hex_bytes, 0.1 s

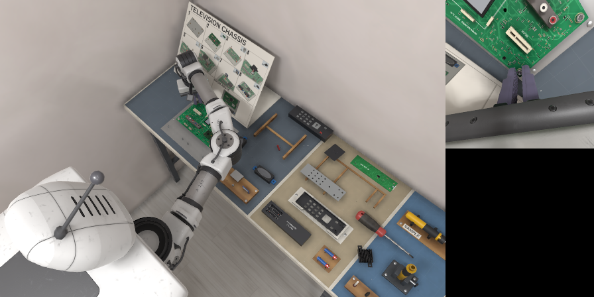R -226 1254 920, 0 100 0, -98 0 -21, 9. Base. Camera 1282, -9 87 49, 99 10 0

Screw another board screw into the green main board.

8017F87FD800800800FFF800800800
